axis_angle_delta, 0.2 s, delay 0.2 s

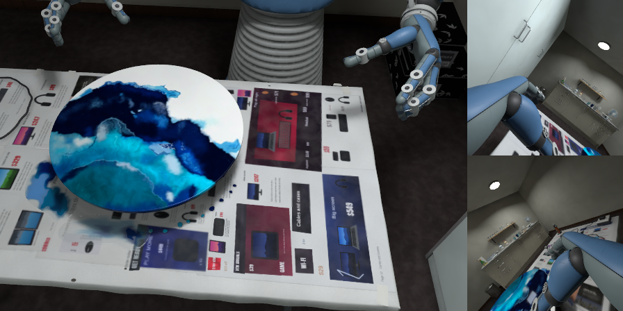R 546 -554 983, 84 39 -37, 43 -90 2, 154, tips 26 -17 196, 37 167 199, 7 168 200, -22 168 194. L 712 200 984, 54 -78 -31, -84 -54 -10, 154, tips 26 17 196, 37 -167 199, 7 -168 200, -22 -169 194. Camera 1471 -95 1651, -60 -4 -80, -7 100 1

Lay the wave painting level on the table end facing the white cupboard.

left position: 0.0 0.0 0.0; gripper: 13.1; index: -0.7 0.0 -0.1; middle: 0.1 6.9 -2.3; ring: 0.0 6.6 -1.0
